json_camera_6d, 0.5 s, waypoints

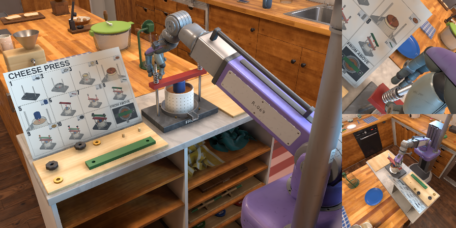R -56 -143 1230, 4 87 50, -68 -34 65, 28, tips 14 25 122, 24 68 123, 7 68 123, -8 30 71, -18 31 64. Camera 698, -3 -86 -50
{"arm": {"position": [-0.056, -0.143, 1.230], "rotation": [-0.731, 0.364, -0.577, -0.681, -0.343, 0.647], "gripper": 0.028, "thumb": [0.014, 0.025, 0.122], "index": [0.024, 0.068, 0.123], "middle": [0.007, 0.068, 0.123], "ring": [-0.008, 0.030, 0.071], "little": [-0.018, 0.031, 0.064]}}

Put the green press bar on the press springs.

{"arm": {"position": [-0.060, -0.192, 1.198], "rotation": [-0.731, 0.364, -0.577, -0.681, -0.343, 0.647], "gripper": 0.033, "thumb": [0.015, 0.022, 0.122], "index": [0.024, 0.073, 0.123], "middle": [0.007, 0.073, 0.123], "ring": [-0.008, 0.031, 0.077], "little": [-0.018, 0.032, 0.071]}}
